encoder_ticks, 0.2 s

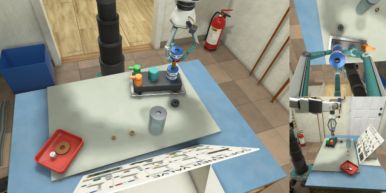R joints 82 -1 -92 71 -98 86 16, 477 184 972, 0 0 -100, -54 -84 0, 41, tips 0 -27 199, 22 13 199, -24 13 199. Torso joints 463. Base. Camera 1054 -147 1484, -61 23 -76, 30 95 5
2977,2037,1004,2861,935,3025,2225,41,0,-27,199,22,13,199,-24,13,199,463,0,0,2048

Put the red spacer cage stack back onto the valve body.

2963,2035,995,2851,924,3011,2220,26,0,-19,197,9,6,195,-10,5,195,463,0,0,2048
